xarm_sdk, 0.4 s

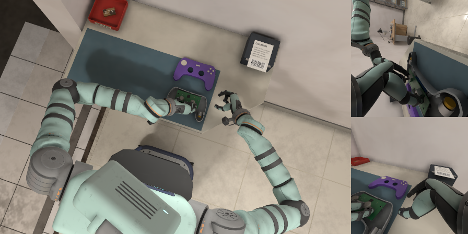R 443 -155 65, 0 64 -77, 100 -1 -1, 20, tips 13 16 105, 13 61 105, 5 36 62. L 405 -39 33, 60 -1 -80, 1 100 0, 37, tips 12 -6 105, 13 -73 105, 5 -38 53. Base. Camera 149 -66 1204, 16 4 -99, 31 -95 1
right.set_servo_cartesian([443.1, -155.0, 65.5, -179.6, -40.0, 89.2])
right.set_gripper_position(211)
right.move_thumb(12.6, 16.3, 104.7)
right.move_index(12.7, 61.5, 105.2)
right.move_middle(5.3, 36.4, 62.4)
left.set_servo_cartesian([405.5, -38.5, 33.0, -179.7, 37.1, 179.4])
left.set_gripper_position(391)
left.move_thumb(12.5, -5.8, 104.6)
left.move_index(12.9, -73.1, 105.3)
left.move_middle(5.4, -38.0, 52.9)
base.move(0.0, 0.0, 0.0)

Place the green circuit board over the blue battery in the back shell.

right.set_servo_cartesian([443.2, -154.9, 65.4, -179.6, -40.0, 89.2])
right.set_gripper_position(209)
right.move_thumb(12.1, 16.1, 104.5)
right.move_index(12.7, 61.2, 105.1)
right.move_middle(5.3, 36.6, 61.8)
left.set_servo_cartesian([405.5, -38.4, 29.7, -179.7, 37.0, 179.4])
left.set_gripper_position(228)
left.move_thumb(12.4, -19.9, 103.7)
left.move_index(13.8, -59.3, 104.4)
left.move_middle(5.4, -37.5, 53.6)
base.move(0.1, 0.0, 0.0)
